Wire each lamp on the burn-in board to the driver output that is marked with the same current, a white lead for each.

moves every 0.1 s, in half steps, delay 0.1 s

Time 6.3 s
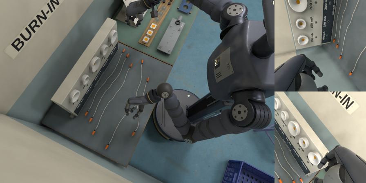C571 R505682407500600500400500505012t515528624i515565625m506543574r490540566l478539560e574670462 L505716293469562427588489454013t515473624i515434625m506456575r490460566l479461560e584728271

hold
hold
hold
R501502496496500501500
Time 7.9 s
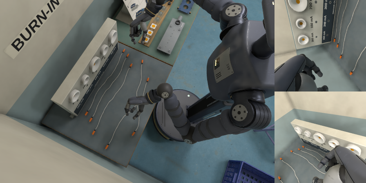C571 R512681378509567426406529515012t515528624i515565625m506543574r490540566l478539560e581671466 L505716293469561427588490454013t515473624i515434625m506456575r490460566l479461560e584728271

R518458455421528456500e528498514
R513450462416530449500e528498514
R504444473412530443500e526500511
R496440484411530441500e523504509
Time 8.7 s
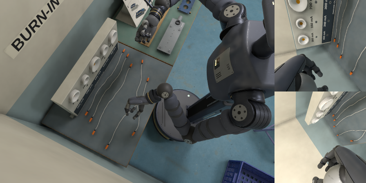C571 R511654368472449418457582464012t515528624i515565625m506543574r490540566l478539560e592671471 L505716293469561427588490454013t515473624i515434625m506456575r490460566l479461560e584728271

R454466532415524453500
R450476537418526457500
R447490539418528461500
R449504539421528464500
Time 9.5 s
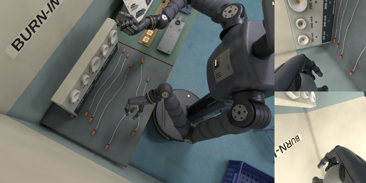C571 R488653389418447522464518408012t515528624i515565625m506543574r490540566l478539560e584684463 L505716293469561427588490454013t515473624i515434625m506456575r490460566l479461560e584728271

R482580529440532460500e473532467
R491586523446532461500e475530467
R502590518453532462500e477530467
R513590510456530461500e480526468
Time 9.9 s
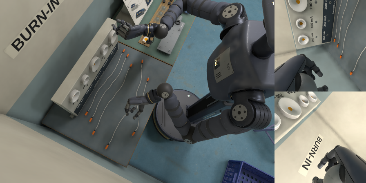C571 R484673396418490557444493418012t515528624i515565625m506543574r490540566l478539560e579690456 L505716293469561427588490454013t515473624i515434625m506456575r490460566l479461560e584728271

R521588505461530463500e482526468
R528584500467530464500e484526468
R536580497471528466500e486524468
R540570495475528467500e486520472
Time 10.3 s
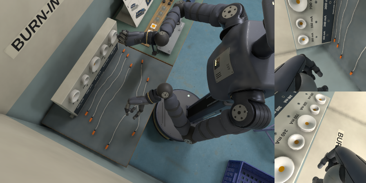C571 R490694398435529570425490435012t515528624i515565625m506543574r490540566l478539560e575696450 L505716293469561427588490454013t515473624i515434625m506456575r490460566l479461560e584728271

R542562494480526470500e486516472
R539554493484522474500e489516475
R539546493487520476500e491514477
R537538491491518479500e491512479
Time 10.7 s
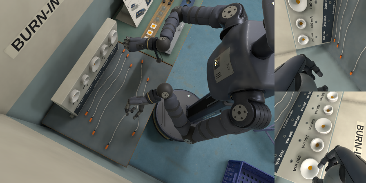C571 R500708396457552574413499451012t515528624i515565625m506543574r490540566l478539560e573700444 L505716293469561427588490454013t515473624i515434625m506456575r490460566l479461560e584728271

R533530494494514483500e494510483
R527524494494512485500e496508486
R522518495496510488500e496506488
R516512496497506492500e497504492
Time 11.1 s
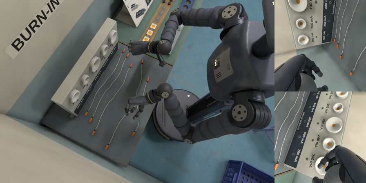C571 R508714395473560575409508460012t515528624i515565625m506543574r490540566l478539560e571702440 L505716293469561427588490454013t515473624i515434625m506456575r490460566l479461560e584728271

R510506499499504496500
R502500500500502498500
hold
hold
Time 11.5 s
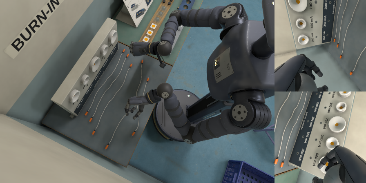C571 R509716395476561575408511462012t515528624i515565625m506543574r490540566l478539560e571703439 L505716293469561427588490454013t515473624i515434625m506456575r490460566l479461560e584728271

hold
B497500497
B488500487
B475501471
R511496504 L508496503 B462502456
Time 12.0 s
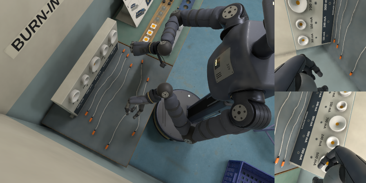C571 R511716396477561576408511463012t515528624i515565625m506543574r490540566l478539560e574703440 L505716295468561428587489452013t515473624i515434625m506456575r490460566l479461560e585728271

B452502445
L509494504 B445503438
B441504432
R499500498 B440504432
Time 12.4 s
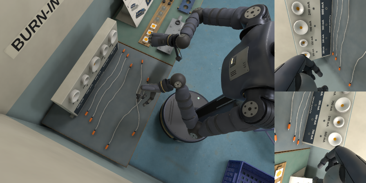C571 R543716413490561578403511479012t515528624i515565625m506543574r490540566l478539560e611703446 L521716314457561434579490439013t515473624i515434625m506456575r490460566l479461560e595728278

B443503438
B450503445
B459502454
R493502499 B471501468
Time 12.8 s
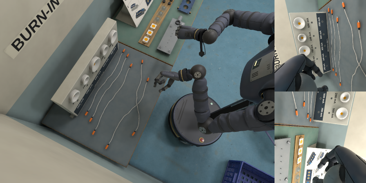C571 R585716426505561579401510498012t515528624i515565625m506543574r490540566l478539560e658703445 L543715333444561443565490425013t515473624i515434625m506456575r490460566l479461560e608728284

R490502499 L492504498 B484501483
R489502497 L491504496 B496500497
B501500509
B501500518
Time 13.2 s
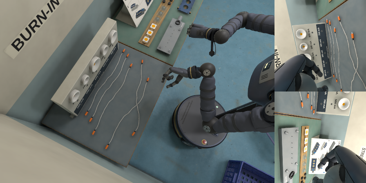C571 R598715428510561578401510504012t515528624i515565625m506543574r490540566l478539560e672703442 L551715338441561447560490421013t515473624i515434625m506456575r490460566l479461560e613728284

R500500500 B500500526
L505498497 B500500536
R501498497 B500500544
R496500497 L498502496 B500500552
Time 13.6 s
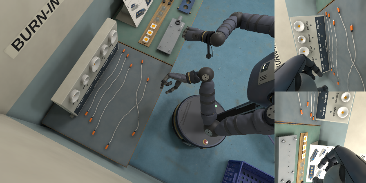C571 R590716421504561579401511496012t515528624i515565625m506543574r490540566l478539560e663703441 L550716327445561443566490426013t515473624i515434625m506456575r490460566l479461560e616728278

B500501559
R499500498 L499500498500498500500 B500501565
B500501570
B500501574
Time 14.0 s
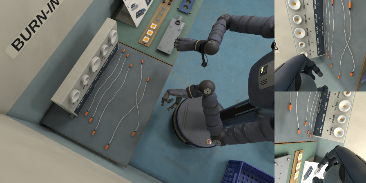C571 R574716402490561578403511479012t515528624i515565625m506543574r490540566l478539560e642703434 L551716303457561434579490439013t515473624i515434625m506456575r490460566l479461560e626728267

B500501577
B499501579
R500500498 B499501580
B500501580
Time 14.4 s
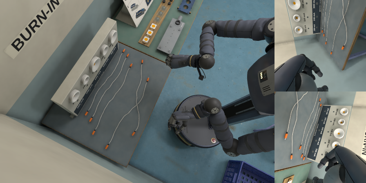C571 R559716373472561574410511457012t515528624i515565625m506543574r490540566l478539560e618703421 L560716272474561425591490459013t515473624i515434625m506456575r490460566l479461560e641728254

B500501579
B500501577
B500501573
B499501568
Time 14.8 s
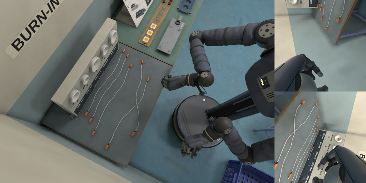C571 R551716341455561565423511437012t515528624i515565625m506543574r490540566l478539560e596703401 L576716243492561421598490483013t515473624i515434625m506456575r490460566l479461560e659728245

B499501562
R501500502 B499501557
B500501550
R499500502 B500501542
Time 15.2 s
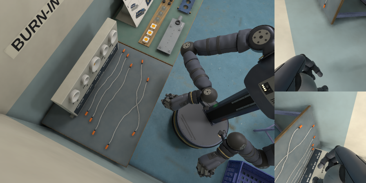C571 R550716314443561555437511423012t515528624i515565625m506543574r490540566l478539560e583703382 L595716223508561421599490502013t515473624i515434625m506456575r490460566l479461560e675728241

B500501532
R498500504 L499500502 B499501523
B499501515
R500500504 L498498504
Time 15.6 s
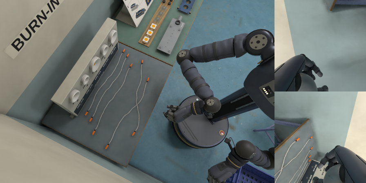C571 R552716300438561549445511417012t515528624i515565625m506543574r490540566l478539560e578703371 L605716213516561423599490512013t515473624i515434625m506456575r490460566l479461560e683728240

B503501495
B508501483
B515500470
R496502500 L496502500501502498500 B521500457
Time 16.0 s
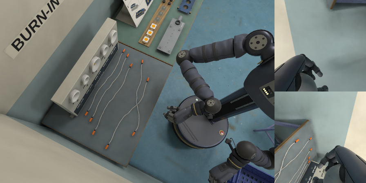C571 R551716299438561549446511417012t515528624i515565625m506543574r490540566l478539560e576703371 L605716213516561422599490512013t515473624i515434625m506456575r490460566l479461560e682728239

L495502502 B526499445
R497502503 L495500502500500500500 B531499433
L497500503 B535498425
B539497419
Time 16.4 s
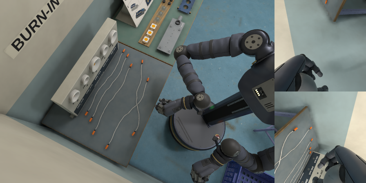C571 R539716312444561556435511425012t515528624i515565625m506543574r490540566l478539560e574703379 L581716219505561421599489499013t515473624i515434625m506456575r490460566l479461560e661728235

R499500502 B541496414
L498500501 B543496413
B543495414
R500500502 B543495416
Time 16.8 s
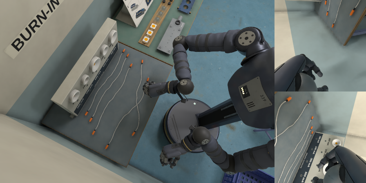C571 R525716338459561568420511441012t515528624i515565625m506543574r490540566l478539560e574703396 L544716238487561422597489476013t515473624i515434625m506456575r490460566l479461560e626728236

B542495420
B540496426
B537496433
B533496441
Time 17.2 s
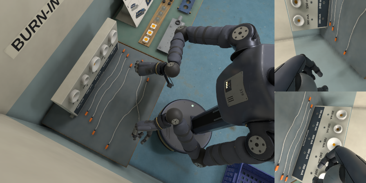C571 R516716368476561575408511462012t515528624i515565625m506543574r490540566l478539560e578703413 L511716267469561427588489454013t515473624i515434625m506456575r490460566l479461560e590728244

B528497450
R503498497 L504498499 B522497462
B517498472
L503498495 B511498483
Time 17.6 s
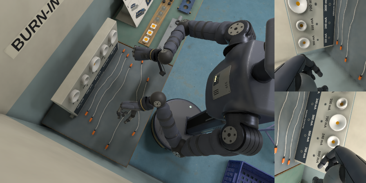C571 R514716390489562578403511478012t515528624i515565625m506543574r490540566l478539560e583703423 L493716290458561433579489440013t515473624i515434625m506456575r490460566l479461560e568728255

R499498496 L502500493
hold
hold
hold
